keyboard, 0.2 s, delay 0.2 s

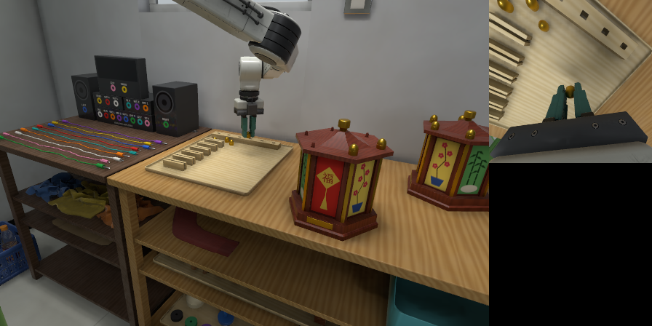R 22 327 1049, 1 100 0, 96 -1 28, 18. Base. Camera 415, 1 39 92, 100 -3 0

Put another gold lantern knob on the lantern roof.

> d12 r26 s38 e4 x8
